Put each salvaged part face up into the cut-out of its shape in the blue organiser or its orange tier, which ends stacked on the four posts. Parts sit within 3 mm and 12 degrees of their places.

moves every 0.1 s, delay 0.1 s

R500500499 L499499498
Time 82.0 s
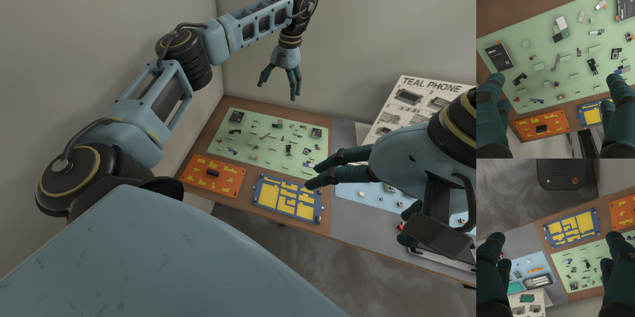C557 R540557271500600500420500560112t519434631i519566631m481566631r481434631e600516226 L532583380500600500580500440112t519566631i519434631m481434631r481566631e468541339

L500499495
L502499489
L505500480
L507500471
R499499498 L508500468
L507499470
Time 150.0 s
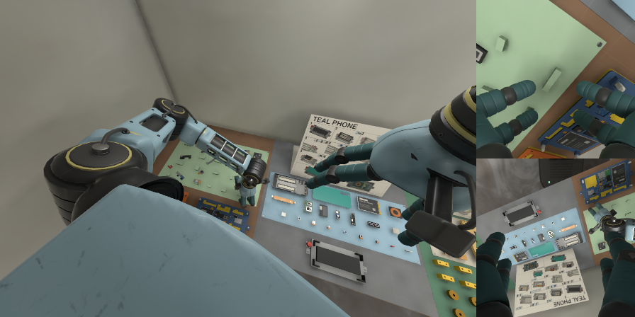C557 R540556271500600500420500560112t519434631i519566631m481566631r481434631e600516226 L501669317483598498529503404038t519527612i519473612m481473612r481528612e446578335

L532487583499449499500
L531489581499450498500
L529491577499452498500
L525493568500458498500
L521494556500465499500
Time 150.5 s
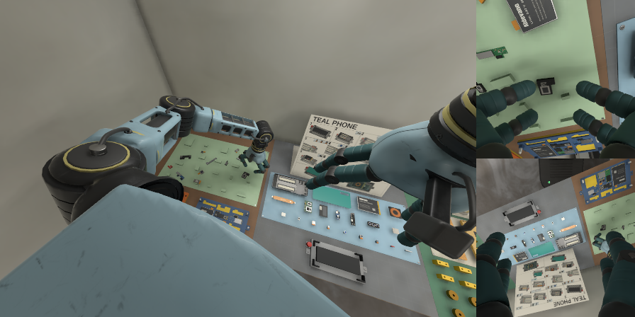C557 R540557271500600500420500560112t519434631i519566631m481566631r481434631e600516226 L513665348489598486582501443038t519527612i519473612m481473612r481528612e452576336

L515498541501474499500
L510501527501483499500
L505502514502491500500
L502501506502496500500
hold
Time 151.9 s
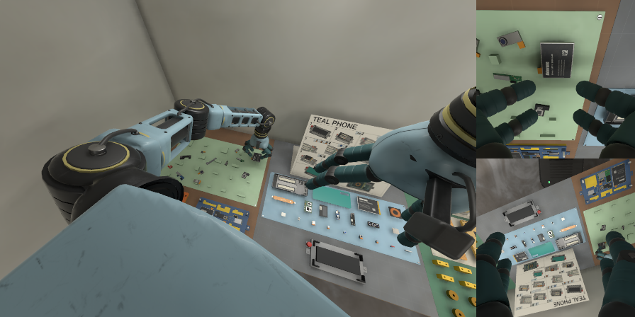C557 R540557271500600500420500560112t519434631i519566631m481566631r481434631e600516226 L519664362495599484596500471038t519527612i519473612m481473612r481528612e462577334

L500505498
L500511498
L501519498
L501524499
L500525499500500500500
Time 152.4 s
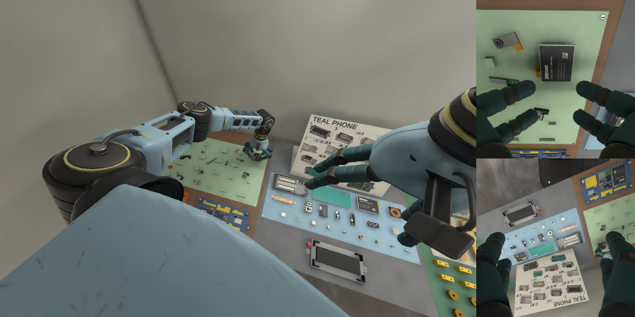C557 R540557271500600500420500560112t519434631i519566631m481566631r481434631e600516226 L519668362495599484596500471038t519527612i519473612m481473612r481528612e464579333

L500522498
L500517498
L499512497t500497498i500502498m500503498r500497498
L499507498
L499504498t500497498i500502498r500497498
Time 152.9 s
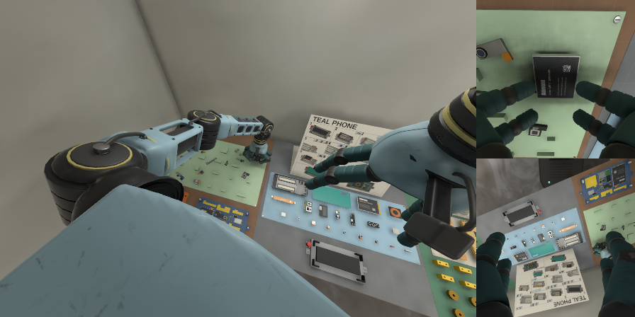C557 R540557271500600500420500560112t519434631i519566631m481566631r481434631e600516226 L519676362495598483596500471037t519526611i519473612m481473611r481527611e470583329

Lt500497499i500502498m500503498r500497498
Lt500497500i500503499m500503499r500497499
Lt500495499i500503499m500503499r500497499
Lt500499500i500504500m500505500r500495500
Li500500499m500505500r500495500
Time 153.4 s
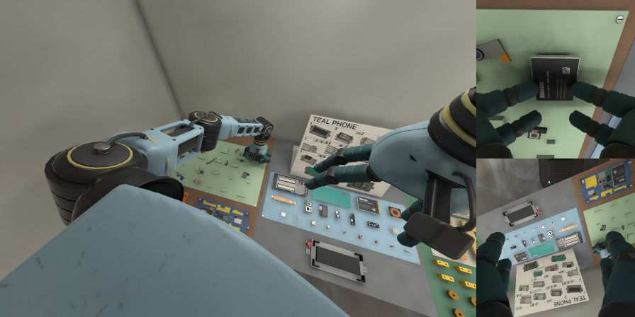C557 R540557271500600500420500560112t519434631i519566631m481566631r481434631e600516226 L519677362495599484596500471031t519522610i519475610m481477609r481523609e470583329

Li500499500m500505500r500495500
Lm500505500r500495500
Lm500505500r500495500
Lm500505500r500495500
Lm500505500r500495500
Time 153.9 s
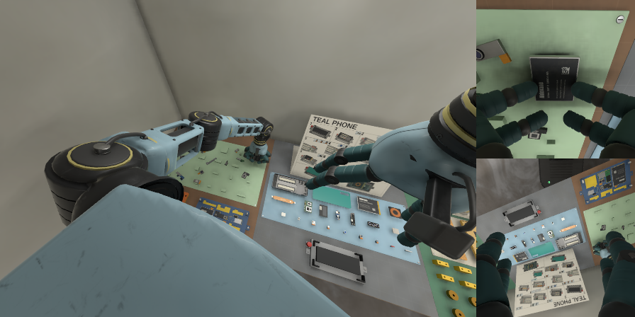C557 R540557271500600500420500560112t519434631i519566631m481566631r481434631e600516226 L519677362495599484596500471031t519522610i519475610m481485609r481516609e470583329

Lm500505500r500495500
Lm500505500r500495500
Lm500505500r500495500
Lm500505500r500495500
Lm500505500r500495500
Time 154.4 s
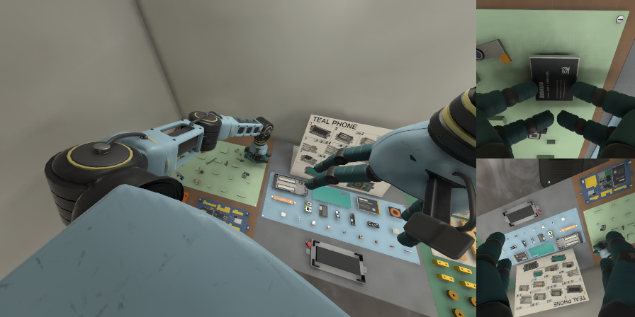C557 R540557271500600500420500560112t519434631i519566631m481566631r481434631e600516226 L519677362495599484596500471031t519522610i519475610m481491609r481509609e470583329

Lt500497498i500504498m500503498r500497498
Lt500494497i500508496m500505495r500495495
Lt500495498i500506497m500503496r500497496
L499497498
L499495498
L499490499i500507497r500497498
L500487499m500503498
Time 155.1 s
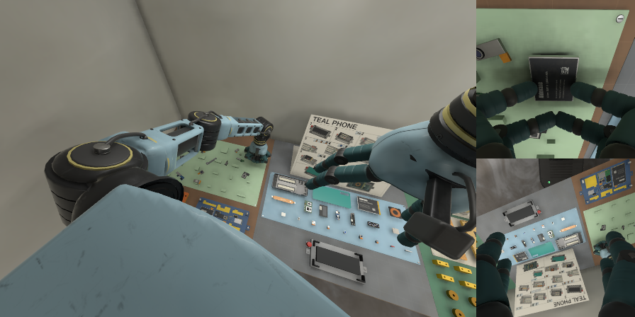C557 R540557271500600500420500560112t519434631i519566631m481566631r481434631e600516226 L519676362495599484596500471031t519522609i519475610m481494608r481506608e470583329

L500488499
hold
Lt500495497i500508496r500496497
Lm500504497
hold
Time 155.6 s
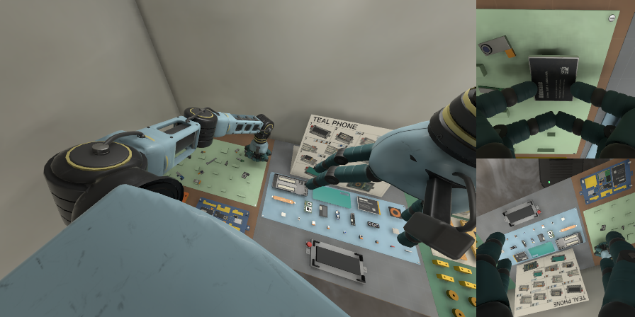C557 R540557271500600500420500560112t519434631i519566631m481566631r481434631e600516226 L519673362495599484596500471031t519522609i519475610m481494608r481506608e468582331

hold
L496496492500504500500i500509495
L493494483500508500500t500494497m500505497r500495497
L486493468500516500500i500510495
L481494453500524500500
L474496438500532500500t500493496i500511494m500506496r500494496
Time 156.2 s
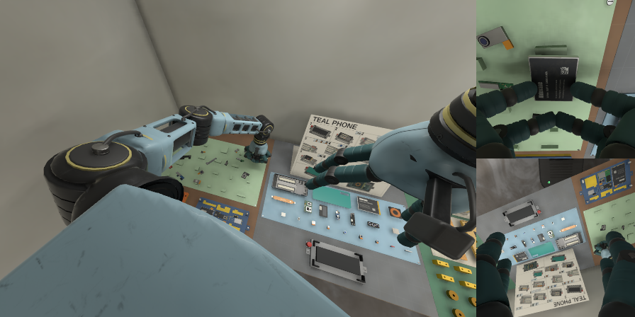C557 R540557271500600500420500560112t519434631i519566631m481566631r481434631e600516226 L518672358494599484593500464031t519521609i519475610m481494608r481506608e463581332

L469496426499538500500i500512493m500507495r500493495
L466497418499542500500t500492496i500513493
L465497414499545501500
L465498413499545501500
L465498413499546501500
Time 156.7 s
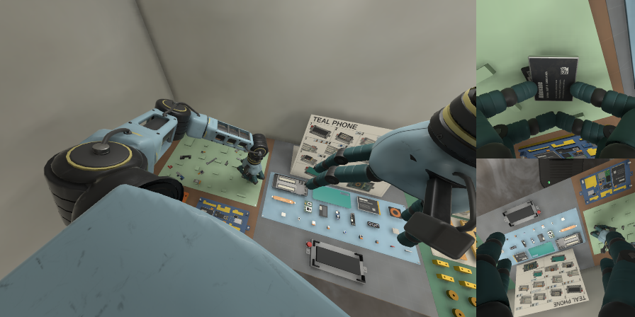C557 R540557271500600500420500560112t519434631i519566631m481566631r481434631e600516226 L507671332488599490566501425031t519521609i519475610m481495608r481506608e447578335

L464498413499545501500
L464499414499545501500e500508496
L465502417499544500500e507512495
L468505422499541500500
L472507431499536500500
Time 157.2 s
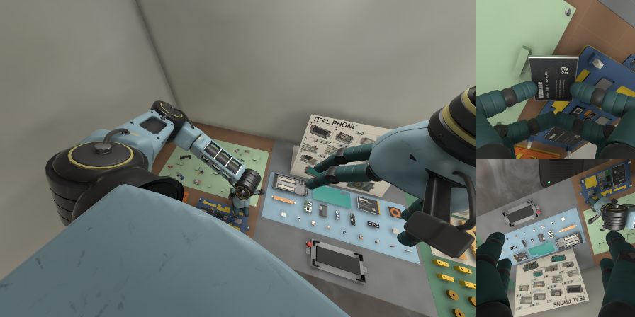C557 R540557271500600500420500560112t519434631i519566631m481566631r481434631e600516226 L493671300483599499512501401030t519521609i519475610m481495608r481506608e444580334

L477508442499530500500
L483508458499522500500
L488508472500514500500
L493505484500508500500
hold
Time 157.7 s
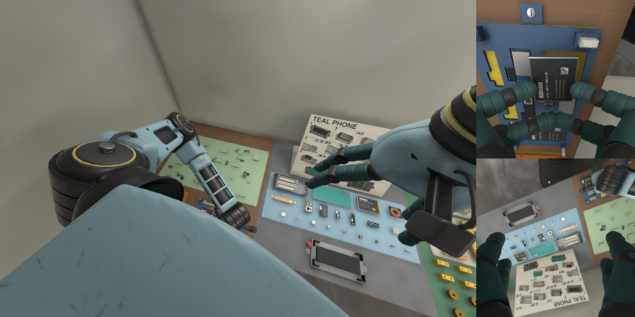C557 R540556271500600500420500560112t519434631i519566631m481566631r481434631e600516226 L484673280484599505473501404031t519521609i519475610m481495608r481506608e449587330

hold
hold
hold
L499504500
L499508500
L499510500
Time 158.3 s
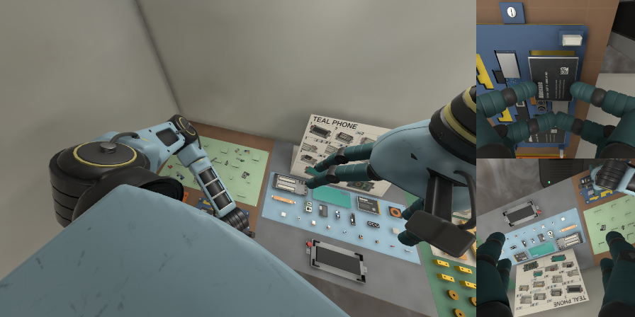C557 R540556271500600500420500560112t519434631i519566631m481566631r481434631e600516226 L484674278485599506470501405031t519521609i519475610m481495608r481506608e450588330

L499509500
L499507500
L500505499
L500503499
hold
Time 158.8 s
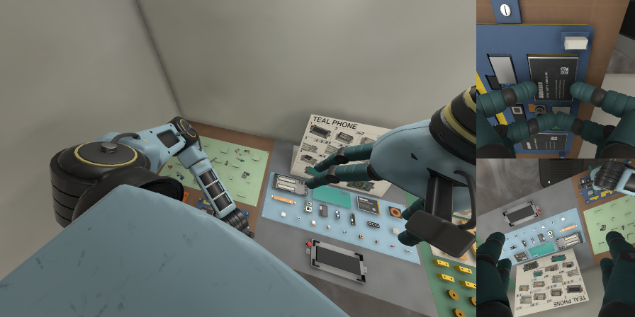C557 R540556271500600500420500560112t519434631i519566631m481566631r481434631e600516226 L483678278484599506470501405031t519521609i519475610m481495608r481506608e450589329

hold
Lt500494497i500510495m500505496r500495496
Lt500498499i500503499m500502499r500498499
L500499499t500501500i500499501m500499500r500501500
L499498499t500503500i500498502m500497500r500503500
Lt500505501i500497503m500495500r500505500
Lt500508505i500486512m500481503r500519503
Lt500504503i500486511m500481504r500519504
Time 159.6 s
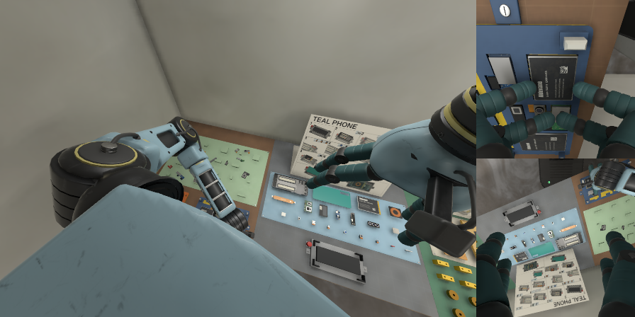C557 R540556271500600500420500560112t519434631i519566631m481566631r481434631e600516226 L483677278485599506470501405035t519525610i519473611m481491608r481509608e450589329

L500500500i500484510
Lt500499499i500482508
Li500480507
L500503503i500479507
L500501503i500477506m500499500
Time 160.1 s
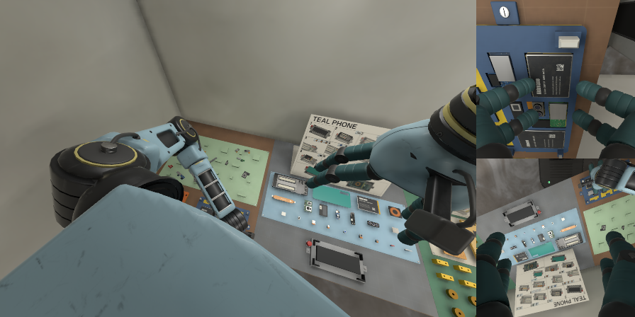C557 R541556272500600500420500560112t519434631i519566631m481566631r481434631e601516227 L484676278486599506470502405040t519527612i519471618m481473612r481527612e450589330

L499497504i500475506
L495493510499499502500i500473504
L488490520500497502500t500497497i500493497m500503497r500497497
L476489534499496502500t500492497i500510489m500508497r500492497
L465488547499494501500i500517488
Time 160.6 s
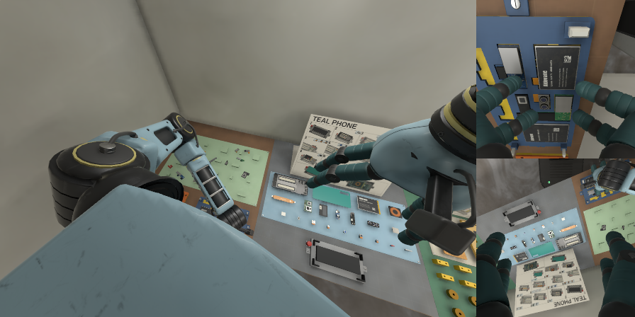C557 R541556271500600500420500560112t519434631i519566631m481566631r481434631e600516226 L481674281485599506471501404053t519526611i519457622m481474611r481526611e448587331

L455488559500492500500t500496499i500513490m500503499r500497499
L450489566500491500500t500498500i500510494m500503500r500497500
L447490571500491500500i500509497e423452486
L446490573500491501500t500498499i500501500m500503499r500497499
L446491574501491501500t500496498i500503499m500506497r500494497
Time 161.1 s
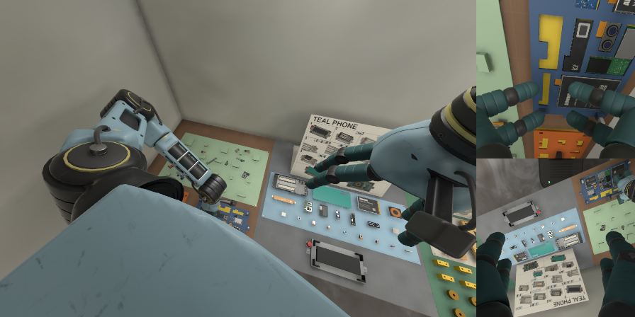C557 R540556271500600500420500560112t519434631i519566631m481566631r481434631e601516226 L465670304484599503481500402026t519520609i519478610m481480609r481519609e424570333

L446492575501491501500t500499500i500503499m500501500r500500499
L445493574501491500500t500501501m500499501r500501501
L445494575501491500500
L445494575501491500500r500502501
L446495574501491501500m500499500
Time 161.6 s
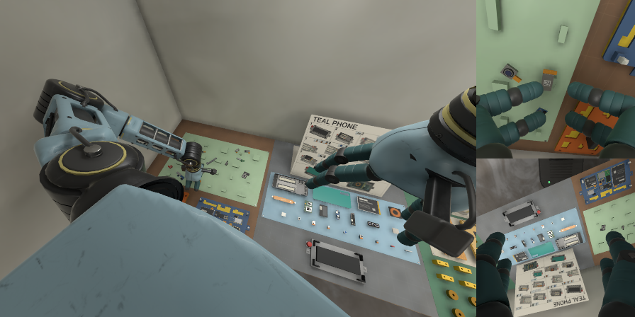C557 R541557271500600500420500560112t519434631i519566631m481566631r481434631e601516226 L444668333483599501493499400022t519519609i519481609m481482609r481518609e404558322

L447495572501491501500
L450496569501492500500
L455497561501493500500
L463498551501494500500
L473499538
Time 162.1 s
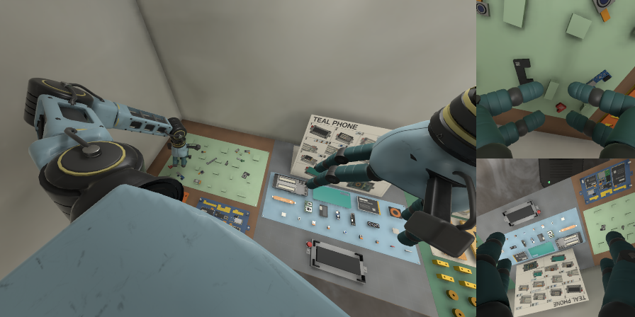C557 R541557271500600500420500560112t519434631i519566631m481566631r481434631e601516226 L425667360483599498504499400022t519519609i519481609m481481609r481519609e402555320

L482501525501497501500
L490502514
hold
hold
hold
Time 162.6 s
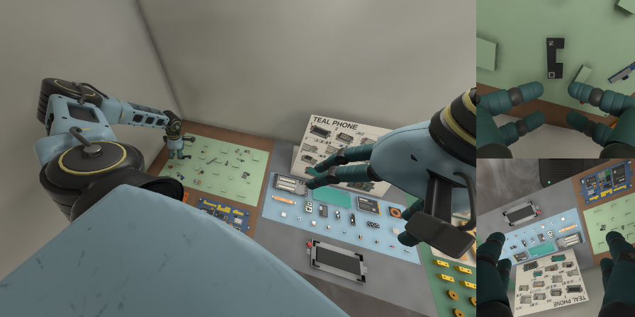C557 R541557271500600500420500560112t519434631i519566631m481566631r481434631e601516226 L419667369483599498507500400022t519519609i519481609m481481609r481519609e404557323

hold
L499505498
L498511498
L497518498
L496523499
L496524499e515511510
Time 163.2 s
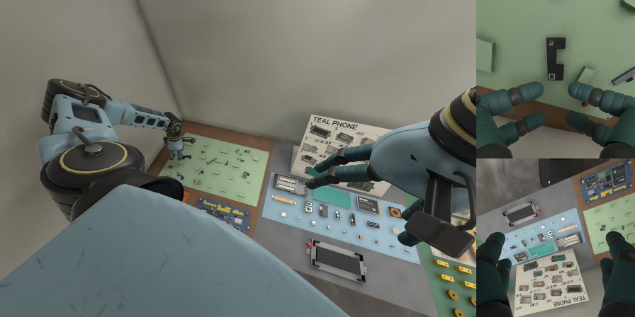C557 R541557271500600500420500560112t519434631i519566631m481566631r481434631e601516226 L419670369483598499507500400022t519519609i519481609m481481609r481519609e406558324

L496522498e515510510
L497517498
L498511498t500495500i500505500m500505500r500495500
L499507499
Lt500495500i500505500m500505500r500495500
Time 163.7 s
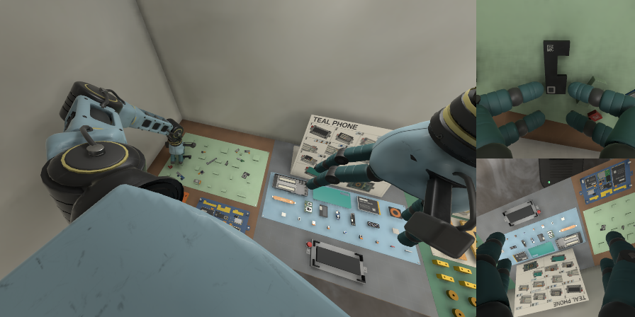C557 R541557271500600500420500560112t519434631i519566631m481566631r481434631e601516226 L417678369483598498507500400021t519519609i519481609m481481609r481519609e411562327

Lt500495500i500505500m500505500r500495500
Lt500499500i500503500m500505500r500495500
Li500499500m500505500r500495500
Lt500501500i500499500m500505500r500495500
Lm500505500r500495500
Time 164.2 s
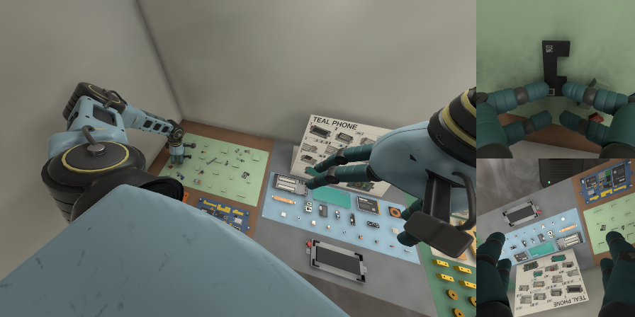C557 R541557271500600500420500560112t519434631i519566631m481566631r481434631e601516226 L417679369483599499507500400011t519514609i519486609m481489609r481511609e411563328

Lm500505500r500495500
Lt500499500i500501500m500500499r500500499
Lt500497499i500504498m500502498r500498498
Lt500495497i500507496m500505495r500495495
Lt500495497i500508495m500507495r500493495
L500498498m500506496r500494496
L500496498
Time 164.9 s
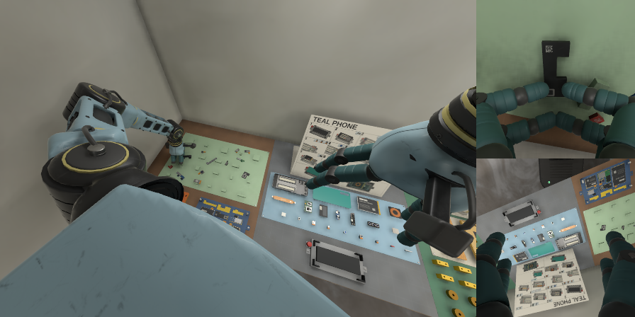C557 R541557271500600500420500560112t519434631i519566631m481566631r481434631e601516226 L417679369483599499507500400011t519513609i519486609m481494607r481506607e411563328

L500491498i500507496m500504497r500496497
L500487499t500497499i500505498m500502499r500498499
L500488499t500498499i500504499m500501500r500499500
Li500504498
hold
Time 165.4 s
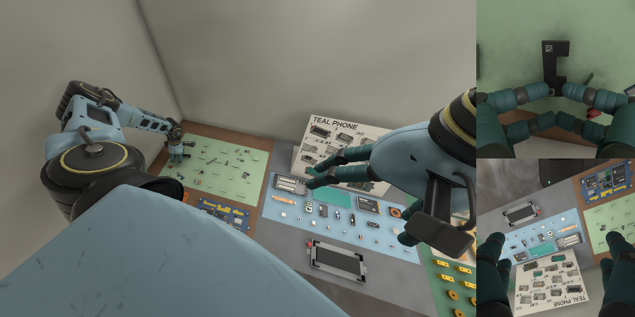C557 R541557271500600500420500560112t519434631i519566631m481566631r481434631e601516226 L417676369483598499507500400011t519513609i519486609m481494608r481506608e409561326

hold
hold
L505496494500495500500
L511494488500488500500
L520493479500478500500
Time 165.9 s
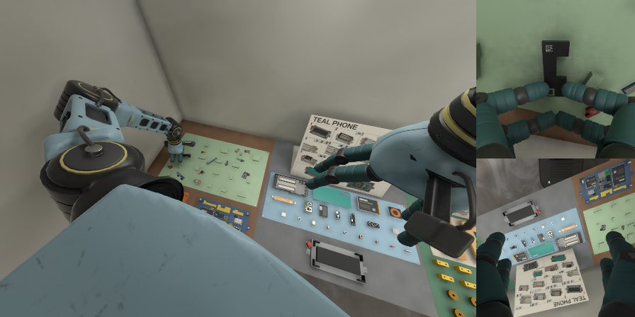C557 R541557271500600500420500560112t519434631i519566631m481566631r481434631e601516226 L417676368483598498509500400011t519513609i519486609m481494608r481507608e409560326

L529494470500468500500
L539494461500457500500m500502498r500498498
L546495454500449500500t500497498i500505496
L550495450500443500500i500506496m500503497r500496497
L552495447500440500500t500496497i500507495m500504497
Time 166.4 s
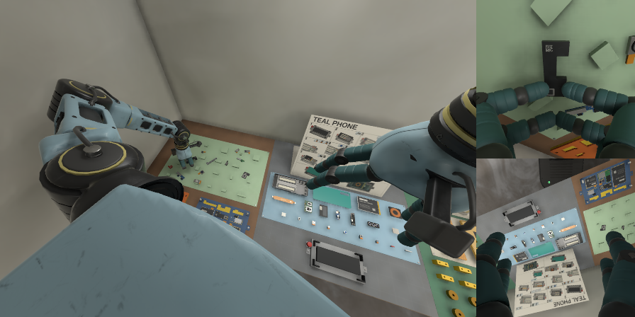C557 R541557271500600500420500560112t519434631i519566631m481566631r481434631e601516226 L430674356485599491555500416011t519513609i519486609m481494608r481507608e407559325

L552496446499439500500m500505497r500495497
L553496445499439499500t500495497i500508494m500505496r500495496
L553497445499439499500
L553498444499439499500
L553499445500439499500e509506506
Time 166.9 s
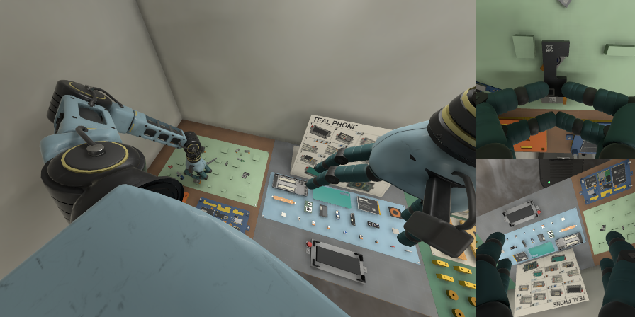C557 R541557271500600500420500560112t519434631i519566631m481566631r481434631e601516226 L450672336496599484598500481011t519513609i519486609m481494607r481506608e407559325

L553500445499439499500
L554500445500439499500
L553501444499439499500
L552502445499441499500
L549502448499444499500
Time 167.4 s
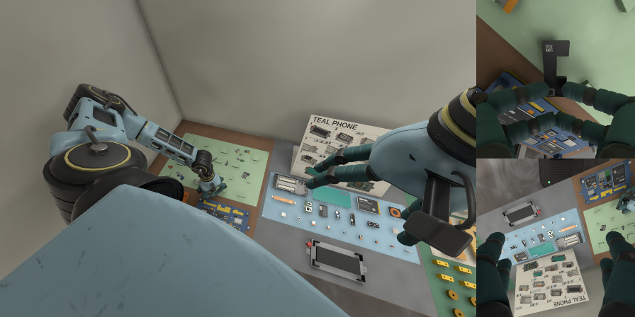C557 R540557271500600500420500560112t519434631i519566631m481566631r481434631e601516226 L470673315509599486582500557011t519513609i519486609m481494607r481506607e411563327

L543501455500450499500
L536501462500458499500
L527503472500468499500e518524501
L519504480500478499500
L511504488
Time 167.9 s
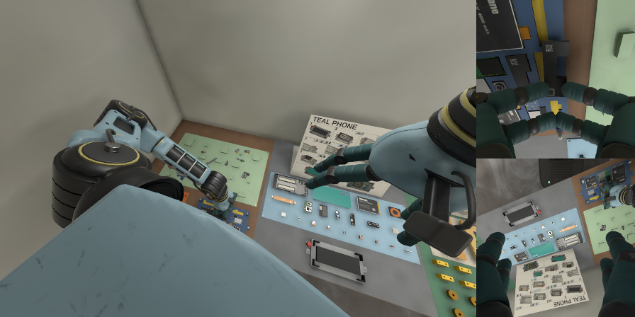C557 R540557271500600500420500560112t519434631i519566631m481566631r481434631e600516226 L485674300516599494537500593011t519513609i519486609m481494607r481506607e419575328

hold
L501501497500498499500t500497498i500506496m500503498r500497498
Lt500498499i500504497m500501499r500499499
hold
L500499499500500500500
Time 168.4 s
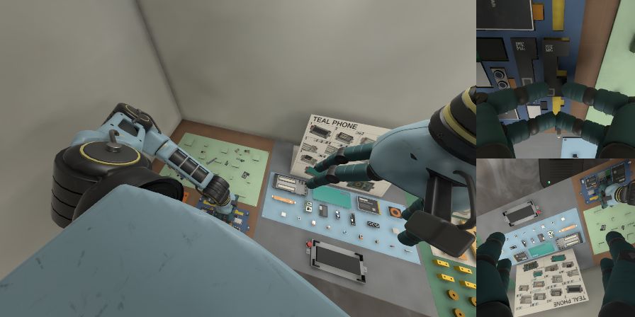C557 R540556271500600500420500560112t519434631i519566631m481566631r481434631e600516226 L487675298517598495529500596011t519514609i519486609m481494608r481506608e421577328

L500500499
L500503500500500501500
L500507500500500502500
L500508500
L500508499
